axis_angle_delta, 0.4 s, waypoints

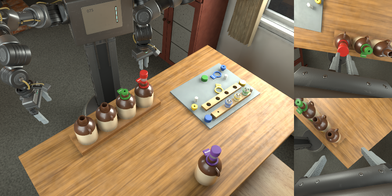R 601 -395 390, 7 25 -97, 97 -26 0, 110. L 441 111 322, 0 0 -100, 23 -97 0, 21. Base. Camera 1371 -265 1234, -60 25 -76, 39 92 0

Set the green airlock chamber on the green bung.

right position: 0.1 0.0 -0.1
left position: 0.1 0.0 0.5; rotation: 0.29 0.95 -0.12 0.2
base: 0.0 0.0 0.0
